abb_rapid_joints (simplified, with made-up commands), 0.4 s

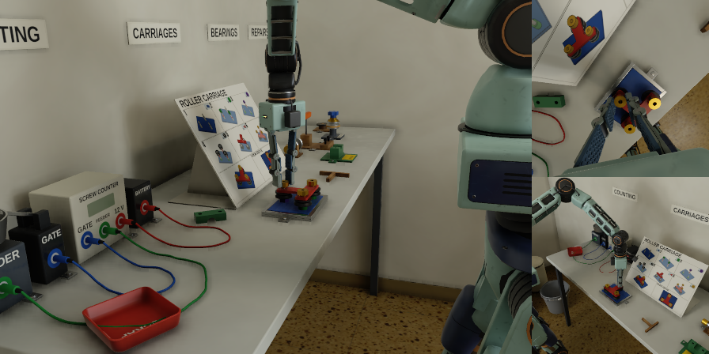R joints -6 62 -51 97 59 52 146, 484 -256 877, 0 -1 -100, -59 -81 1, 24. Torso joints 430. Base. Camera 117 825 1206, 34 -90 -28, -94 -35 -3
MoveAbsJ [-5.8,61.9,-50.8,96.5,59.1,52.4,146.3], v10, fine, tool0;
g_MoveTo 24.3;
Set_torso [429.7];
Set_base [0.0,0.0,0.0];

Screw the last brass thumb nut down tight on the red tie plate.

MoveAbsJ [-5.8,62.4,-50.7,96.5,59.0,51.9,146.2], v10, fine, tool0;
g_MoveTo 13.3;
